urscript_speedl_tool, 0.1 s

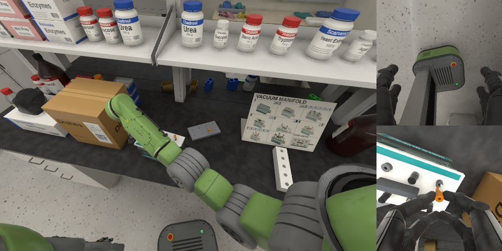R -230 590 420, 0 97 26, -100 1 -3, 7, tips 18 -11 147, 18 12 147, -18 5 146, -18 -6 146. L -437 991 -72, 29 96 -3, 12 0 99, 126, tips 18 74 147, 18 -74 147, -18 -74 147, -18 74 147. Base. Head -8 51. Camera 1685, 0 78 62, 100 0 0

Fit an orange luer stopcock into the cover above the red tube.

speedl(in_tool([0.000, 0.000, 0.000, 0.00, 0.00, 0.00]), a=5) # right
rq_move(255) # right
set_thumb([0.000, 0.000, 0.000]) # right
set_index([0.000, 0.000, 0.000]) # right
set_middle([0.000, 0.000, 0.000]) # right
set_ring([0.000, 0.000, 0.000]) # right
speedl(in_tool([0.000, 0.000, 0.000, 0.00, 0.00, 0.00]), a=5) # left
rq_move(0) # left
set_thumb([0.000, 0.000, 0.000]) # left
set_index([0.000, 0.000, 0.000]) # left
set_middle([0.000, 0.000, 0.000]) # left
set_ring([0.000, 0.000, 0.000]) # left
set_base([0.000, 0.000, 0.00])
set_head([0.00, 0.00])
